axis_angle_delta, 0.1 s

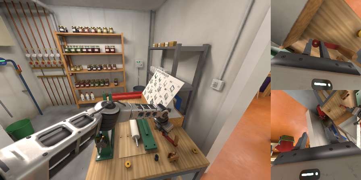R 340 -340 330, 48 0 -88, 16 98 9, 61. L 589 -34 41, 23 -20 -95, -65 -76 0, 25. Base. Head 17 25. Camera 129 26 540, 87 26 -42, 28 -96 0

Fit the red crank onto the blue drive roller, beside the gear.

right position: 0.0 0.0 0.0
left position: -0.8 0.7 4.1; rotation: -0.83 0.55 0.06 0.4; gripper: 0.0
base: 0.0 0.0 0.0
